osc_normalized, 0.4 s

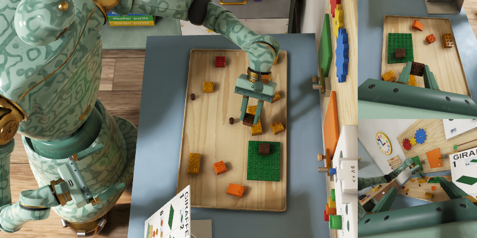R 443 -178 978, 48 88 -7, 86 -48 -17, 110. L 641 205 808, 12 -60 -79, -98 -19 0, 30. Base. Camera 1046 -554 2356, -33 37 -87, 84 53 -10

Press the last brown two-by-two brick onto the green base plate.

[0.000, 0.000, 0.000, 0.000, 0.000, 0.000, -1.00, 0.389, -0.377, -0.103, 0.004, 0.000, 0.255, 1.00, 0.000, 0.000, 0.000]
